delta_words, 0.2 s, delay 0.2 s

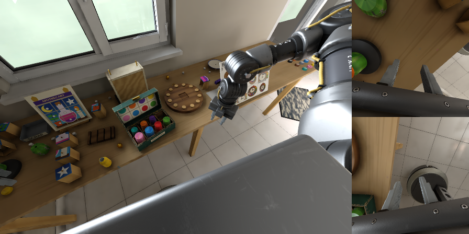R 205 520 354, 0 100 0, 81 0 -58, 39. L -669 555 97, 1 100 0, 82 -1 -57, 47. Base. Head -20 54. Camera 658, 0 81 58, 100 0 0

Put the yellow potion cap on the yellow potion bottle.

R right 0 L left 73 down 23 near 34 ccw 8 tipleft 1 B500500500 E501500
